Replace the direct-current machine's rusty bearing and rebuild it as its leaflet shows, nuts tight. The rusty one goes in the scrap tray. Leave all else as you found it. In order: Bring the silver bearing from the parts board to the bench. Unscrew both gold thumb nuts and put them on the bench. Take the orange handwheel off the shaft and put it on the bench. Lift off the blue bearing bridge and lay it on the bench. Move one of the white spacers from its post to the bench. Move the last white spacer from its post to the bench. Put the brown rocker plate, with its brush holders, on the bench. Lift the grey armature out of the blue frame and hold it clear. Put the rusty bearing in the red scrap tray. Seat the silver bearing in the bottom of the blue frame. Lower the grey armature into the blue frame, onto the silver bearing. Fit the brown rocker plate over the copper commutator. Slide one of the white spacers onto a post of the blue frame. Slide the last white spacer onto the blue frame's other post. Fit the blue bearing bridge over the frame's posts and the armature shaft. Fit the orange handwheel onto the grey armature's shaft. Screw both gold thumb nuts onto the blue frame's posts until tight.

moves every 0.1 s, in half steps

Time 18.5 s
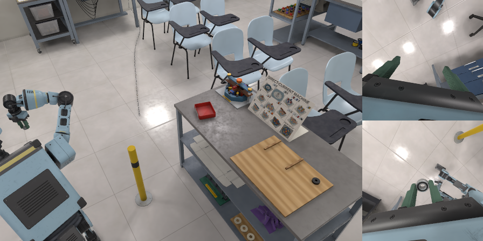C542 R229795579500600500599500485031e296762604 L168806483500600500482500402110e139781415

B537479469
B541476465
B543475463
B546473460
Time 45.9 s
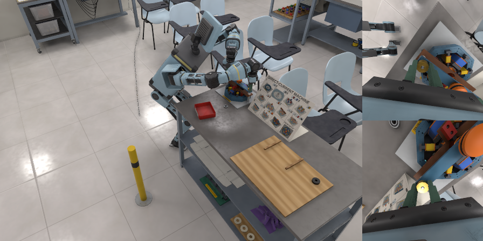C542 R613812680500600500504500600027e539776667 L581812735500600500584500446027e593752811

hold
L500500500500498500500
hold
hold
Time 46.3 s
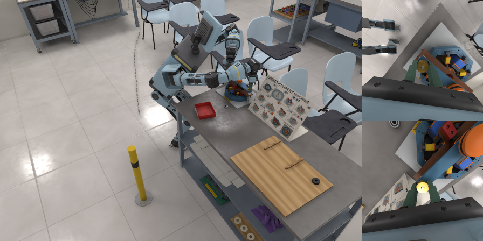C542 R613812680500600500504500600027e539776667 L581812735500600500585500448027e593752811

R500500500500530500510 L500500500500530500510
R500500500500562500500 L500500500500562500500e524540498
R500500500500586500500 L500500500500586500500
R502500500500602500500 L500502500500602500500
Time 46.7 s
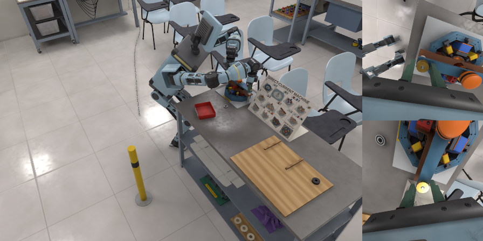C542 R613812680500600500552500585037e539776667 L581812735500600500549500413037e597758810

R500500500500606500500 L500502500500606500500
R500500500500608500500 L500500500500608498500e511528495
R500500500500610500500e496488501 L500500500500610498500
R500500500500610500500 L500500500502610500500
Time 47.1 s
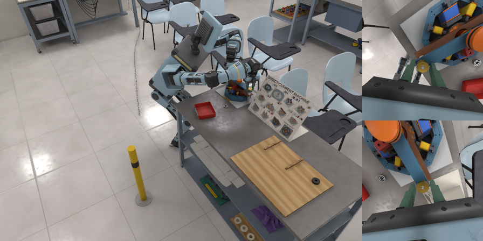C542 R613812680500600500596500530037e539775667 L581813735500600500479500402037e600765810

R500498500500608500500 L500500500502606500500e505514495
R500500500500604500500 L500500500500604500500e502506500
R500500500500606500500 L500500500500606498500
R500500500500606500500 L500500500500606498500
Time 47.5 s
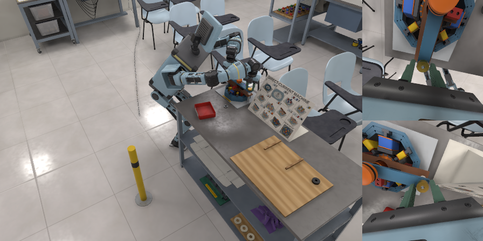C542 R613812680500600500587500450037e539774668 L581812735500600500414500448037e601768809

R500500500500608498500 L500500500500608500500e507522494
R500500500500610498500 L500500500500610500500
R500500500500610500500 L500500500500610498500
R500502500500608500500 L500502500501608498500e504520493
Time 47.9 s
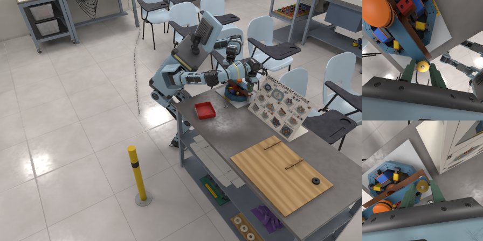C542 R613812680500600500522500402037e539773668 L581812735500600500404500529037e602774807

R500500500500608500500 L500500500501610498500
R500498500500610500500 L500500500500610500500e503516495
R500500500500610500500 L500500500500608500500
R500500500500610500500 L500500500500608498500
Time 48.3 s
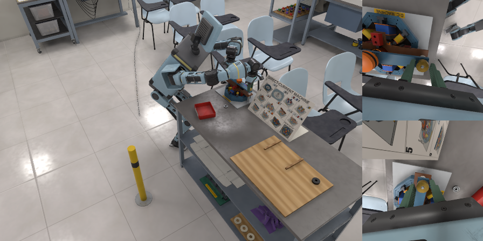C542 R613812680500600500434500425037e538772668 L581812735500600500467500594037e603778806

R500500500500606500500 L500500500500606498500e503514495
R500500500500604500500 L500502500500604500500e502504500
R500500500500604500500 L500500500500604500500e500500500
R500500500500602500500 L500500500500604498500e500498500
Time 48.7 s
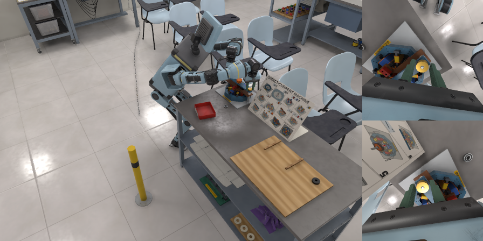C542 R613812680500600500400500495037e538771668 L581813735500600500544500590037e603780805

R500500500500604500500 L500500500500606498500e499492502
R500500500500604500500 L500500500500604498500e499492502
R500500500500594500500 L500500500500594500500e499490502
R500500500500580500480 L500500500500580500480e496474509
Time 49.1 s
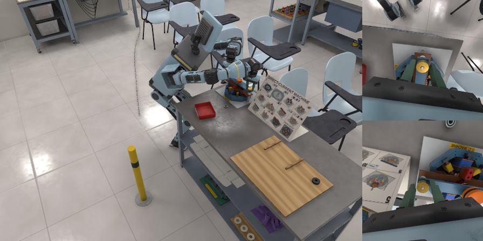C542 R613811680500600500423500564037e538770668 L581812734500600500593500535037e603778806

R500500500500554500500 L500500500500554500500e494468510
R498504500500528500500 L500500500500528500500
R500502500500492500500 L500500500500492500500
R500502500500452500500 L500500500500454500500
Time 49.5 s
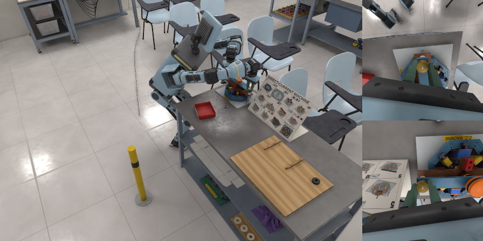C542 R613812680500600500429500571027e538769668 L581813735500600500596500527027e602774807

R500500500500422500500 L500500500500424500500e495480503
R500500500500402500500 L500500500500402500500
R500500500500392500500 L500500500500392502500e494476508
R500500500500390500500 L502500500500390502500
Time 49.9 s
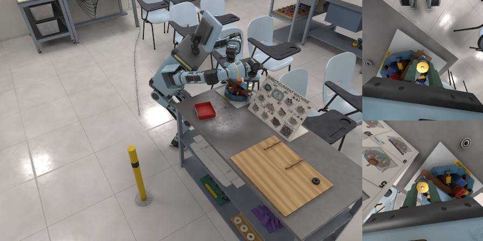C542 R613812680500600500400500503027e538771668 L581813735500600500552500585027e601770808

R500500500500392500500 L502500500500392502500
R500500500500392500500 L502500500500392500500e492474508
R500500500500392500500 L502500500500392500500
R500500500498392500500 L500500502500392500500e489472505
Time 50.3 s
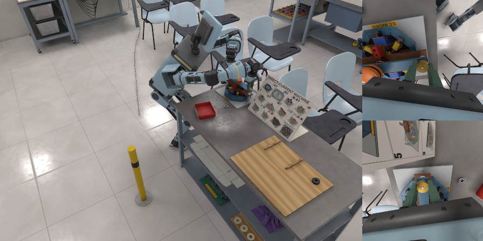C542 R613812680500600500430500429027e538772668 L581812734500600500473500596027e600765809

R500500500498392500500 L500500502500392500500
R498500500500390500500 L500500502500390500500e489474507
R498500500500390500500 L500500502498390500500
R498500500499390502500 L500500502498390500500e485470506
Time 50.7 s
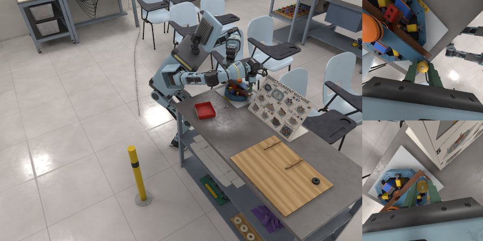C542 R613812680500600500506500400027e539773667 L581812734500600500410500544027e597759810

R500500500499392502500 L500500502500392502500
R500500500500392500500 L500500502500392502500e482470502
R500500498500392500500 L500500502500392502500
R500500498500392500500 L499500502500392502500e482470502
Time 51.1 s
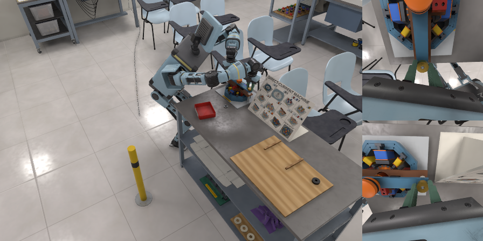C542 R613812680500600500571500429027e539774668 L581812734500600500404500474027e593752811

R500500498500390500500 L499500502500390502500
R500500498498390500500 L499500502500390502500e476466502
R500500498500394500500 L499500502499394502500
R500500498500396500500 L498500500499398502500e490488502
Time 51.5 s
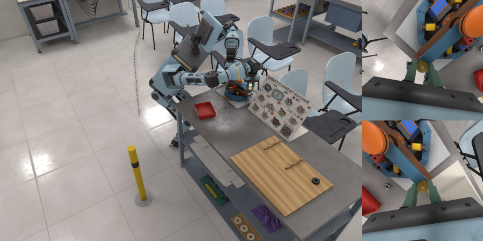C542 R613812680500600500599500515027e539775667 L581812734501600500464500407027e588745811

R500500498498400500500 L498500500499400502500e496496501
R500500500500402500500 L498500500499402502500e500500502
R500500500500402500500 L498500500499402502500e507506502
R500500500498400500500 L498500500499400502500
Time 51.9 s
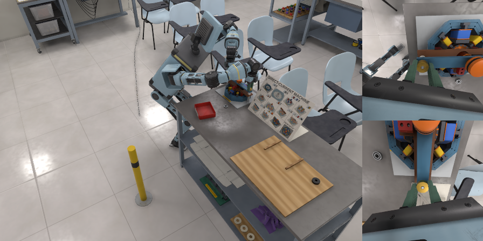C542 R613811680500600500562500578027e539776667 L581812735500600500537500407027e588745811

R500500500500402500500 L498500500499402502500e490488500
R500500500500412500500 L498500500500412500500e500502500
R500500500498426500500 L498500500500428500500e515518503
R500500500500456500500 L498500500498458500500
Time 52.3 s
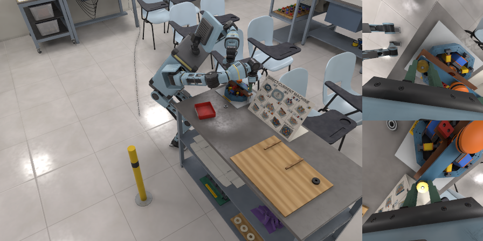C542 R613811680500600500506500600027e540776667 L581812735500600500583500445027e588745811

R500500500500486500500
hold
hold
R500500500500530500510 L498500500500530500510e527536500
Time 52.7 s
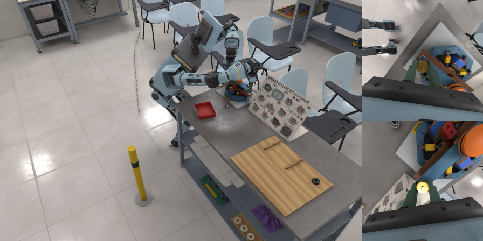C542 R613811680500600500507500600028e540776667 L581812735501600500583500444028e589745811

R500500500500562500500 L498500500500562500500e549572499
R500500500500584500500 L502500500500586500500e546578495
R500500500500600500500 L502500500500602500500
R500500500500608500500e496488501 L500500500500608500500
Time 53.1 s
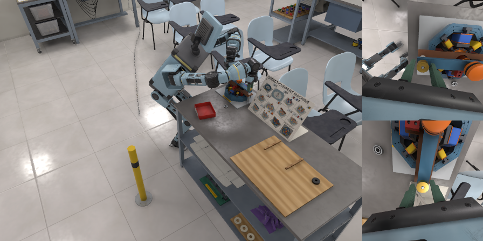C542 R613812680500600500568500573037e539776667 L581812735500600500528500404037e597760810

R500500500500608500500 L500500500500608498500
R500500500500608500500 L500500500500608498500
R500500500500608500500 L500500500500608500500e509524494
R500500500500606500500 L500502500500606500500e503510497
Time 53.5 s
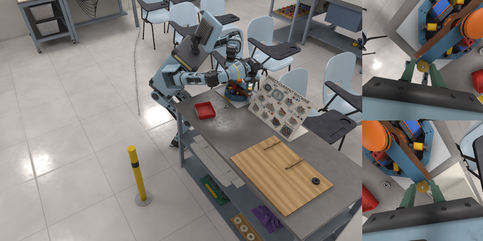C542 R613812680500600500600500510037e539774668 L581812735500600500458500409037e600766809

R500500500500606500500 L500500500500604498500
R500500500500606500500 L500500500501606498500e505514495
R500500500500608500500 L500500500502608500500
R500500500500610500500 L500500500500610500500
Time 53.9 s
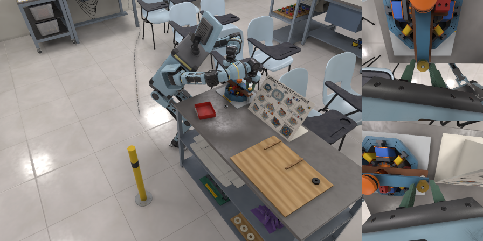C542 R613811680500600500568500426037e539773668 L581812735500600500402500478037e601769808

R500500500500608500500 L500502500500608500500e505520495
R500500500498608500500 L502500500500608498500
R500500500498608500500 L500498498500608498500
R500498500500610498500 L500500500500610498500e504520493
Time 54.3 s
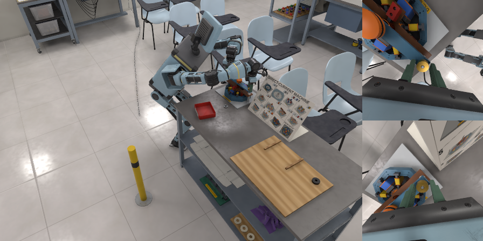C542 R613812680500600500491500400037e539773668 L581812734500600500419500558037e602775807

R500500500500608498500 L500502500500608498500
R500500500500608500500 L500502500502608500500
R500502500500610500500 L500502500502610500500e502516493
R500500500500606500500 L500500500500606498500
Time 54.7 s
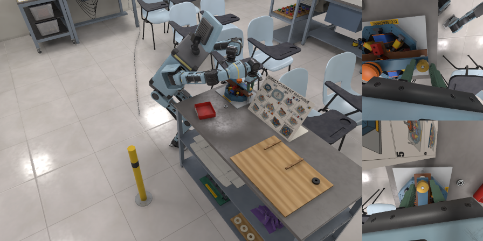C542 R613812680500600500421500439037e538772668 L581812735500600500488500599037e603779805

R500498500500606500500 L500498500500604498500e502506500
R500500500500604500500 L500500500500604500500e499492504
R500500500500604500500 L500500500500604500500
R500500500500604500500 L500500500500604498500e501508498
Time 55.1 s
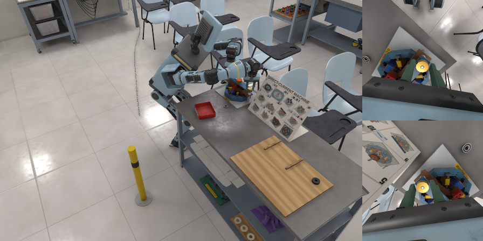C542 R613811680500600500401500515037e538770668 L581812735500600500563500578037e603779805

R500500500500604500500 L500500500500604498500e500500500
R500500500500592500500 L500500500500594500500e494468510
R500498500500580500480 L500500500500580500480e493458514
R498502500500556500500 L500498500500554500500
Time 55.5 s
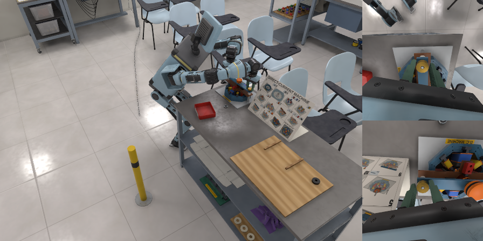C542 R613811680500600500431500572028e538770669 L581812734500600500597500523028e603775807

R500498500500528500500 L500498500500528500500e499492502
R500502500500490500500 L500502502500490500500
R500502500500452500500 L500502502500448500500
R500502500500422500500 L500502502500416500500e497486505
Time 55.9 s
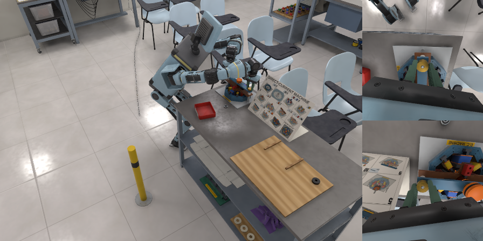C542 R613811680500600500419500559027e538769668 L581812734500600500591500541027e602773807

R500502500500404500500 L500502500500398502500e494476508
R500502500500394502500 L500502500500392502500
R500502500500390500500 L500502500500390500500
R500502500500390500500 L500502502500390502500e494478508
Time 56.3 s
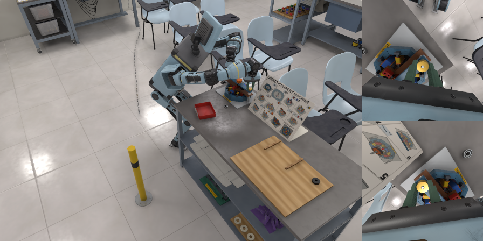C542 R613811680500600500401500483027e538771668 L581812734500600500532500595027e601768808

R500502500498392500500 L500502500499392502500
R500502500500390500500 L500502500500390500500e492476508
R500502500500390502500 L500502500500390500500
R498502500500390500500 L500502500499390502500e489474507
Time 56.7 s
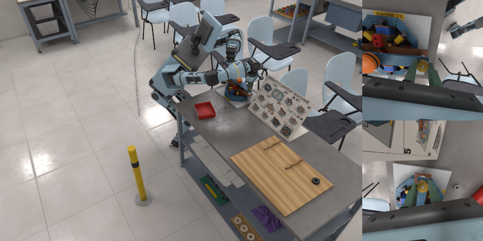C542 R613811680500600500447500415027e539772668 L581812734500600500451500587027e599763809

R498502500500392500500 L500502500499392502500
R498502500499390502500 L500502500500390500500e487472505
R500502500499392502500 L500502500500392500500
R500502500500390500500 L500502500500390502500e484470504
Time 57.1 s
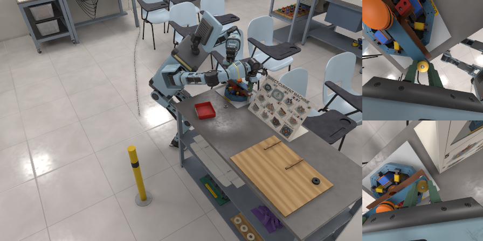C542 R613811680500600500526500404027e539773668 L581812734500600500403500523027e596757810

R500502500500390500500 L500502500500392502500
R498502499498390500500 L500502500500392502500e482470504
R500502498500392500500 L500502500500390502500
R500502498499392502500 L500502500500392502500e480470501
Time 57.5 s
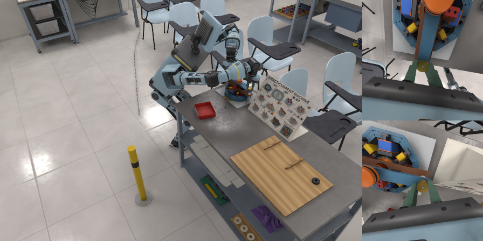C542 R613811680500600500589500455027e539774668 L581812735500600500418500443027e592750811

R500502498498390500500 L500502500500392502500
R500502498500394500500 L500502500500394502500
R500502498500400502500 L500502500499398502500e492490502
R500502498500402500500 L500502500498400500500e500500502
